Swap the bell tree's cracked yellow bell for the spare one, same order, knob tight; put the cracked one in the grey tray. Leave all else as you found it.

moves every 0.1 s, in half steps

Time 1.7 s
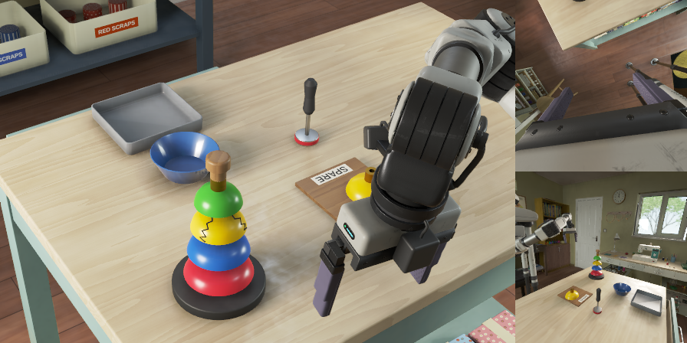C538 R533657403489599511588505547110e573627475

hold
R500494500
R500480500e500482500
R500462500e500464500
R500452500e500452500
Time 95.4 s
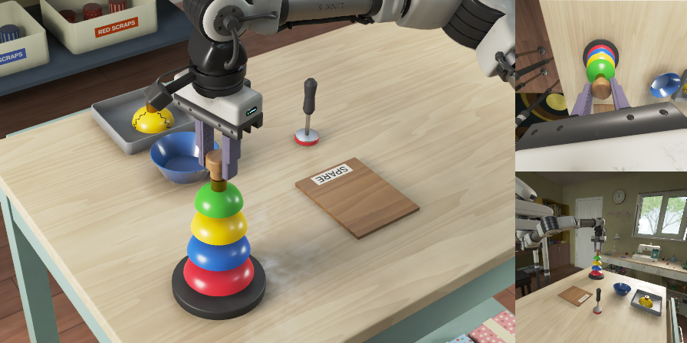C538 R489668467500600500432500573032e573622498

R501504502500616500500
R501504502500616500500e503504503
R501504502500616500500
R501504502500616500500e504498501
R501504502500618500500e503506503
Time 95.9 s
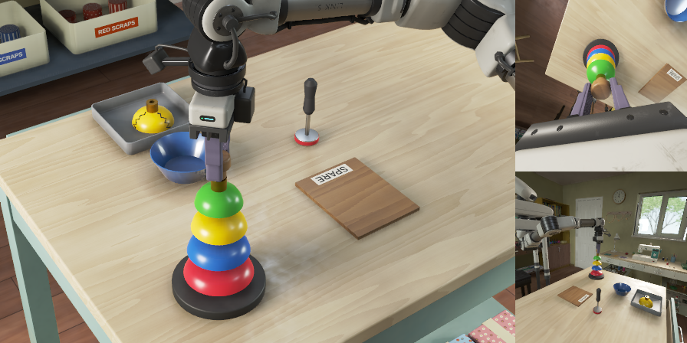C538 R489668467500600500526500597032e573622498

R501504502500618500500
R501504502501616502500e504508505
R501506502501616502500
R501506502500616500500e504498501
R501506502501616502500e501506504
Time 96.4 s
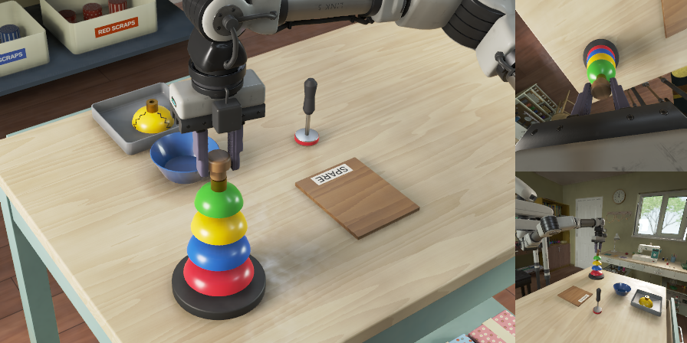C538 R490668467500600500596500528032e573622498

R501506502501616502500
R501506502501616502500e503502503
R501506502501614502500e503504503
R501506502500598500500
R501504502500578500500
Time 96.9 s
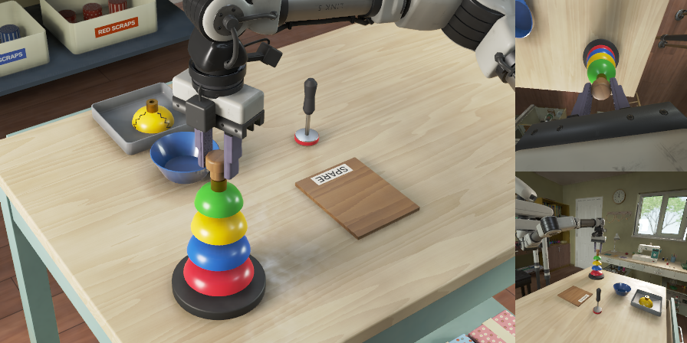C538 R490668467500600500578500437032e573622498

R501504502501546502500
hold
hold
hold
R500500500500500500500
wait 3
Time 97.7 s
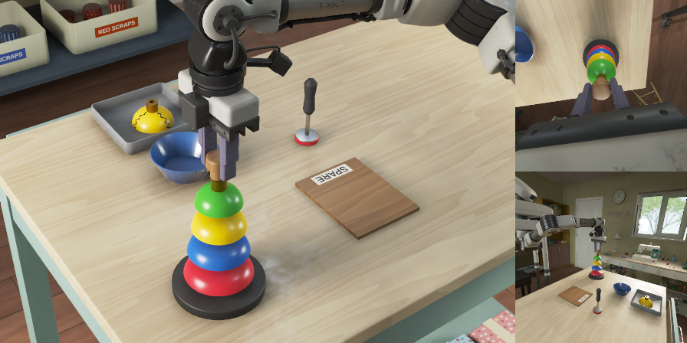C538 R490668467500600500563500422032e574620498

R501502502500496500511
R501504502500492500500
R501504502500490500500
R500504500501484502500
R500500500501464502500
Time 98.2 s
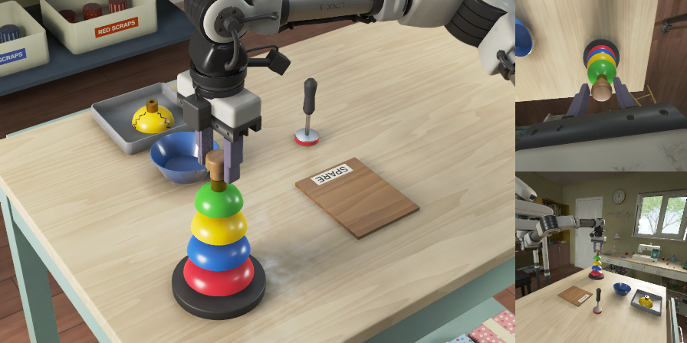C538 R490669468500600500570500429043e574621498

R500500500500442500500
R500500500500416500500
R499500498500398500500
R500500500502388499500
R500500500502386499500
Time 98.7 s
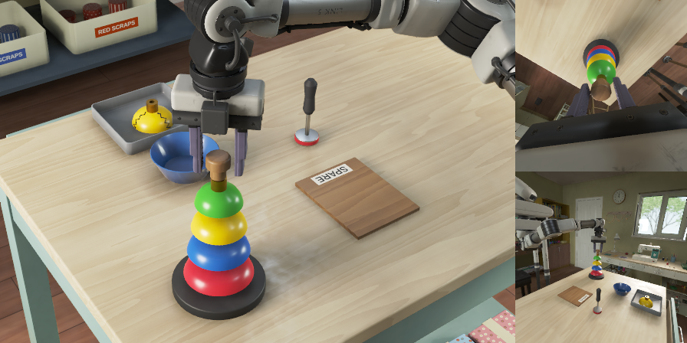C538 R490669468500600500600500502043e573626500

R500500500500384500500e490532507
R499500498500384500500
R499500498500386500500
R500498500500386500500
R500500500500386500500e500500500
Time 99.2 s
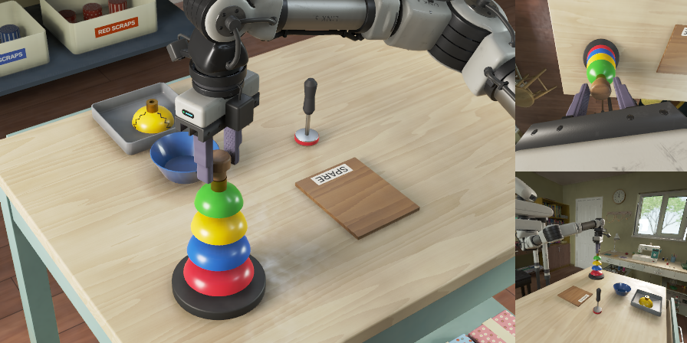C538 R490668468500600500552500586043e570632501

R500500500500384500500
R500498500502384499500
R500500500500386500500e500500500
R500500500500386500500e504490499
R501500502500386500500
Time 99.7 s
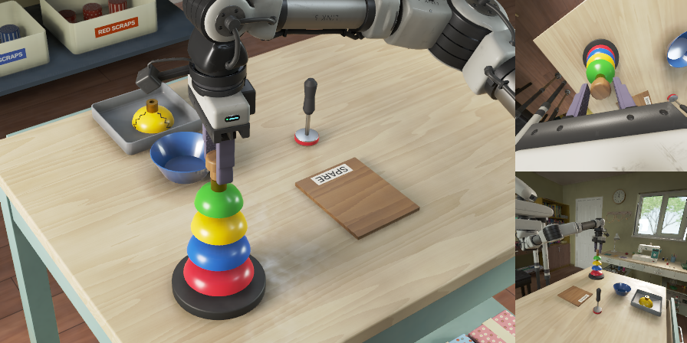C538 R490668468500600500455500589043e570632501

R500500500500386500500e499508502
R500500500500386500500e502494499
R500498500500384500500
R500498500500384500500
R500500500500386500500e502496499
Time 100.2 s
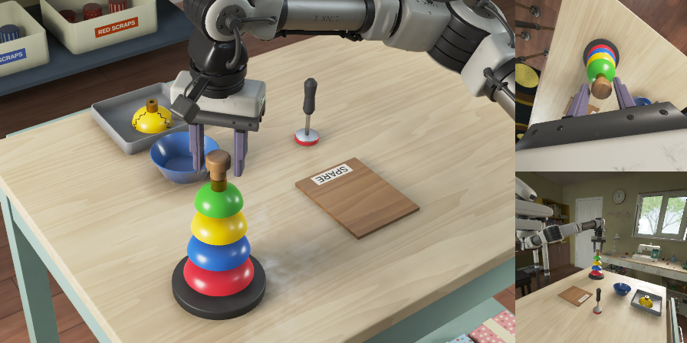C538 R490668467500600500401500510043e570633501

R500500500500386500500
R500500500500386500500
R500500500500384500500e500500500
R499500502500386500500e506486498
R500500500500386500500
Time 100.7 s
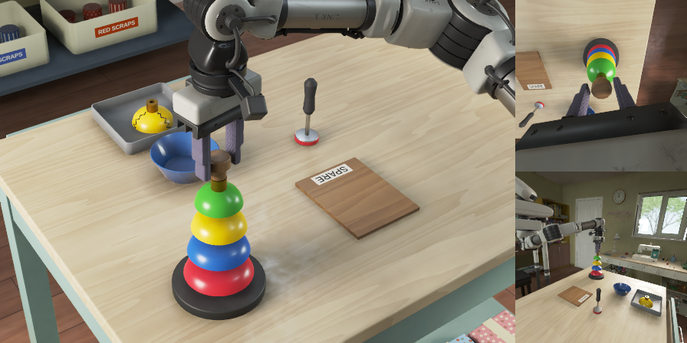C538 R490668468500600500438500422043e571631501

R501500498500386500500
R500500500500388500483
R500500500502402499500
R500500500502424499500
R500500500500458500500
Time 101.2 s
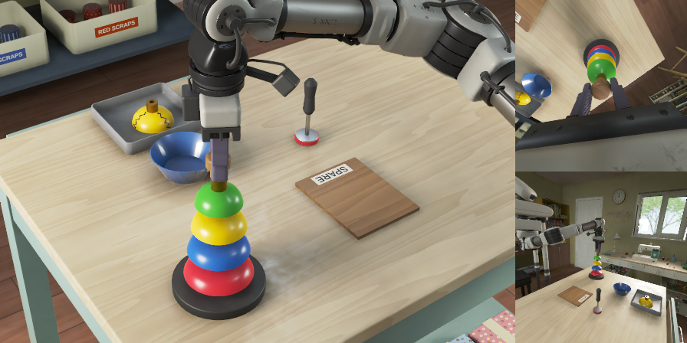C538 R490668467500600500515500401033e569635501

R498500501500488500500
hold
hold
R500500500500528500500
R500500500500556500490
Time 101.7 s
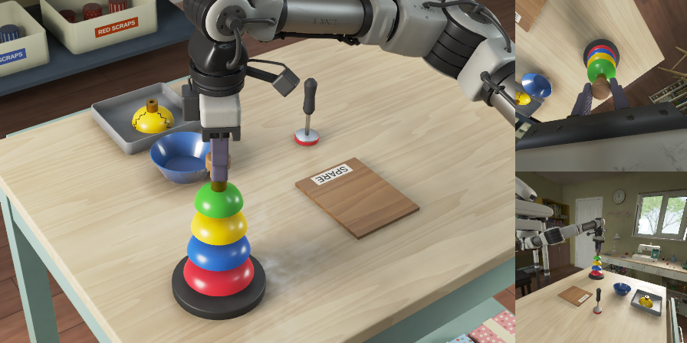C538 R490668467500600500505500400032e569635501

R500500500500584500500
R498502501500600500500
R499502502500608500500
R499502502500610500500
R499502502500610500500
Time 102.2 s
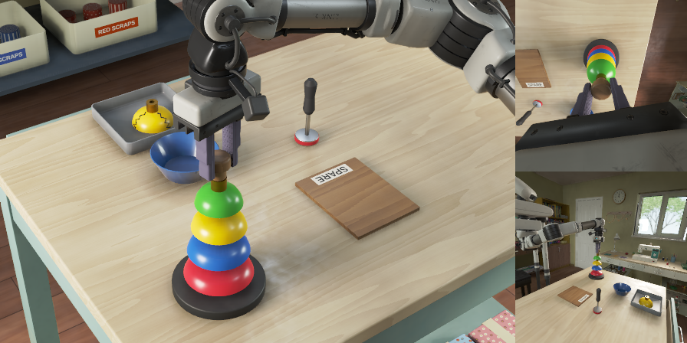C538 R490668467500600500426500433032e570631501

R501502502501610502500
R501504502501610502500
R501504502501610502500
R501504502501610502500
R501504504501610502500
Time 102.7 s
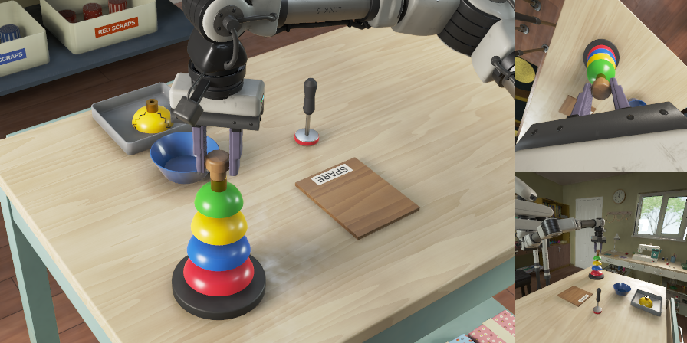C538 R490668467500600500402500522032e572625499

R501504504501610502500e508486498
R501504504501610502500e504498501
R501504504501610502500
R501504502501608502500e503504503
R501504504500594500500
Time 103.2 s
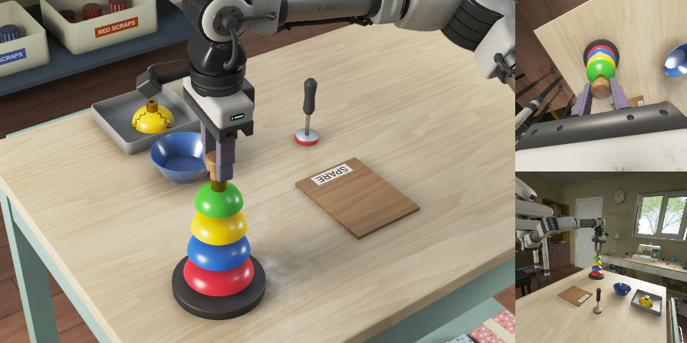C538 R489668467500600500461501592032e573623499

R503504503500576500500
R503504503501560502500e506492500
R502504501500550500500
R502504501500554500500e498516507
R502504501500564500500
